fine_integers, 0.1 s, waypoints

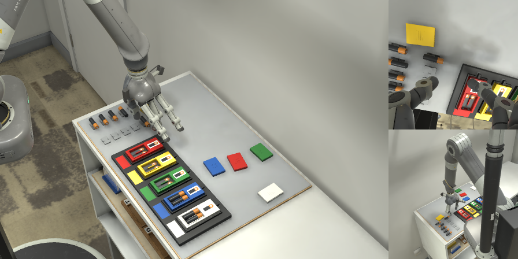R 493 105 84, 3 -5 -100, 51 -86 5, 57, tips 0 -42 176, 30 124 157, 0 39 179, -30 125 157. Base. Camera 299 -1163 1248, 19 70 -69, 96 -29 -2
49272,10467,8382,29812,8151,211,5745,0,-4161,17594,3034,12450,15697,0,3914,17865,-3034,12468,15699,0,0,0

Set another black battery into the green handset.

49556,15089,7003,30259,6261,160,5755,0,-4124,17591,3034,12398,15767,0,3915,17808,-3034,12475,15692,82,1,0
